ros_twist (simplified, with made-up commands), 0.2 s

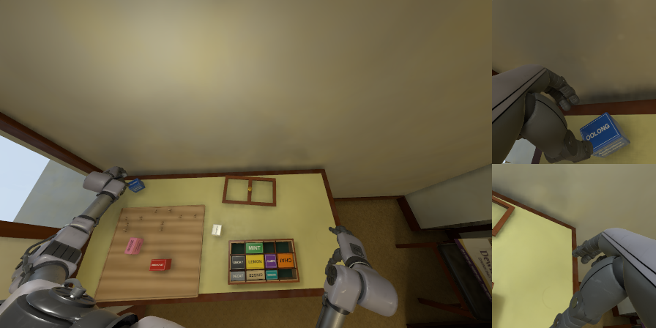R 350 -268 1102, 0 0 -100, 100 0 0, 96, tips 15 -12 123, 26 105 124, 5 106 125, -16 106 122, -40 102 103. L 327 746 965, 0 0 -100, -59 -81 0, 56, tips 15 -12 124, 24 -83 126, 5 -82 126, -11 -40 66, -27 -38 59. Base. Camera 221 23 1783, 44 16 -88, 34 -94 0

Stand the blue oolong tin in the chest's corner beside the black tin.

right_twist: {linear: {x: 0.000, y: 0.000, z: 0.000}, angular: {x: 0.00, y: 0.00, z: 0.00}}
right_gripper: {position: 0.096}
right_thumb: {thumb_x: 0.000, thumb_y: 0.000, thumb_z: 0.000}
right_index: {index_x: 0.000, index_y: 0.000, index_z: 0.000}
right_middle: {middle_x: 0.000, middle_y: 0.000, middle_z: 0.000}
right_ring: {ring_x: 0.000, ring_y: 0.000, ring_z: 0.000}
right_little: {little_x: 0.000, little_y: 0.000, little_z: 0.000}
left_twist: {linear: {x: 0.000, y: 0.000, z: 0.000}, angular: {x: 0.00, y: 0.00, z: 0.00}}
left_gripper: {position: 0.056}
left_thumb: {thumb_x: 0.000, thumb_y: 0.000, thumb_z: 0.000}
left_index: {index_x: 0.000, index_y: 0.000, index_z: 0.000}
left_middle: {middle_x: 0.000, middle_y: 0.000, middle_z: 0.000}
left_ring: {ring_x: 0.000, ring_y: 0.000, ring_z: 0.000}
left_little: {little_x: 0.000, little_y: 0.000, little_z: 0.000}
cmd_vel: {linear: {x: -0.001, y: -0.003}, angular: {z: 0.00}}
